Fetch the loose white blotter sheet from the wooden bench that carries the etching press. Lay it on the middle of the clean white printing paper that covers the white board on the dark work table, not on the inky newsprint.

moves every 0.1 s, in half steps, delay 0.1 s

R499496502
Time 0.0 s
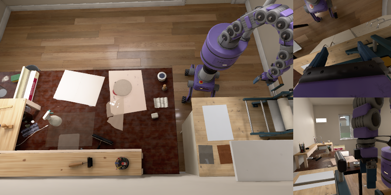C569 R717831399500600500599500483094e703715428

R499496504 B499497498
B496489492
B493477484
B489466477
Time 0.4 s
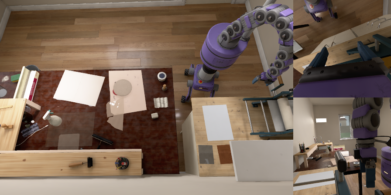C569 R714831400499600500598501481094e700715429

B486457470
B483449464
R492496504 B481444461
B479442458
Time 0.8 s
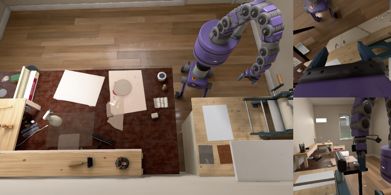C569 R684831407500600500596500472094e675715436

B479441457
B479442458
B480444460
B482448463
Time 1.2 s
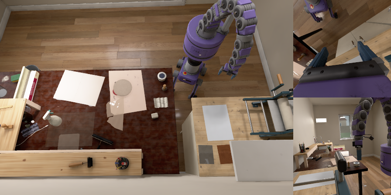C569 R647831419500600500591500460094e644715449

B485455468
B488464474
B491475481
B495486489
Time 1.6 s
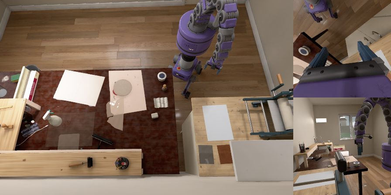C569 R622831432500600500587500451094e621716461

hold
hold
hold
hold
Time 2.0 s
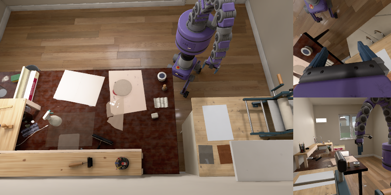C569 R621831432500600500587500450094e618716463

hold
hold
hold
hold
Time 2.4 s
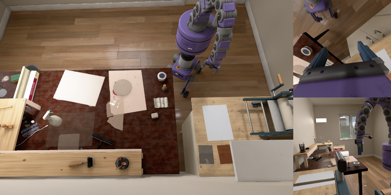C569 R620831432500600500587500450094e617716464

hold
hold
R502498488495506496466
R504498470487512493500
R505498455482518490500
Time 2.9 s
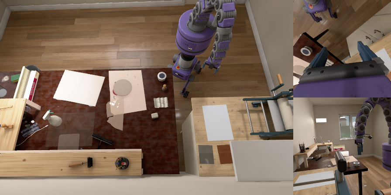C569 R620831431501600499586499449090e616716464

R509496444479522488500
R508496439477524488500
R509498438476524485500
R507498437476524485500
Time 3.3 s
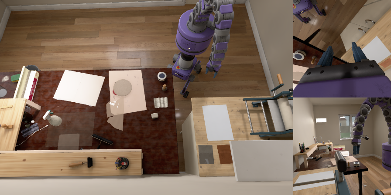C569 R622831419508598484576484437060e613717462

R508500435477524488500
R510500436477524488500
R509498431475524487500
R509496431476524485500
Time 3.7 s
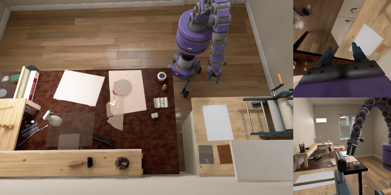C569 R624832404513593466561466429060e610721458

R510498429476524485500
R511500427475524487500
R511502426475524487500
R513500422475524487500
